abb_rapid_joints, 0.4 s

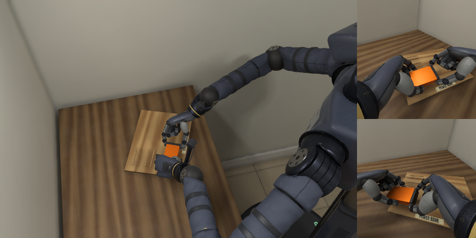R joints 60 16 -83 84 53 -32 67, 540 146 68, -22 63 -75, 94 34 0, 28, tips 15 17 124, 15 75 125, 6 45 63, -10 43 56, -22 42 51. L joints 31 64 -59 117 19 -37 106, 521 202 61, 23 -61 -76, -94 -34 -1, 29, tips 14 -16 124, 15 -74 125, 6 -45 63, -10 -42 56, -22 -42 51. Torso joints 749. Base. Camera 99 791 1192, 34 -53 -78, -85 -53 -1
T_ROB_R: MoveAbsJ [60.2,16.3,-83.4,83.5,52.8,-31.5,67.0], vmax, fine, tool0;
T_ROB_R: g_MoveTo 28.1;
T_ROB_R: Set_thumb [15.1,17.0,124.1];
T_ROB_R: Set_index [15.1,75.4,125.2];
T_ROB_R: Set_middle [6.3,44.6,62.7];
T_ROB_R: Set_ring [-10.1,43.1,55.8];
T_ROB_R: Set_little [-22.1,42.0,50.7];
T_ROB_L: MoveAbsJ [30.6,63.5,-58.6,116.6,19.1,-36.9,105.7], vmax, fine, tool0;
T_ROB_L: g_MoveTo 28.9;
T_ROB_L: Set_thumb [14.2,-15.5,124.3];
T_ROB_L: Set_index [14.8,-74.2,125.2];
T_ROB_L: Set_middle [6.3,-44.8,63.0];
T_ROB_L: Set_ring [-9.7,-42.5,55.9];
T_ROB_L: Set_little [-22.0,-41.7,51.0];
Set_torso [748.7];
Set_base [0.0,0.0,0.0];

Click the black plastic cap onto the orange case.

T_ROB_R: MoveAbsJ [60.3,17.5,-83.2,84.2,53.5,-31.5,66.6], vmax, fine, tool0;
T_ROB_R: g_MoveTo 12.8;
T_ROB_R: Set_thumb [17.4,41.1,119.2];
T_ROB_R: Set_index [17.7,52.7,120.1];
T_ROB_R: Set_middle [6.3,44.7,62.7];
T_ROB_R: Set_ring [-10.2,43.3,55.6];
T_ROB_R: Set_little [-21.7,42.0,50.6];
T_ROB_L: MoveAbsJ [30.7,63.5,-58.6,116.6,19.0,-37.0,105.8], vmax, fine, tool0;
T_ROB_L: g_MoveTo 13.6;
T_ROB_L: Set_thumb [18.3,-37.9,120.0];
T_ROB_L: Set_index [18.0,-51.9,119.8];
T_ROB_L: Set_middle [6.3,-44.8,62.9];
T_ROB_L: Set_ring [-9.8,-42.6,55.7];
T_ROB_L: Set_little [-21.7,-41.8,51.0];
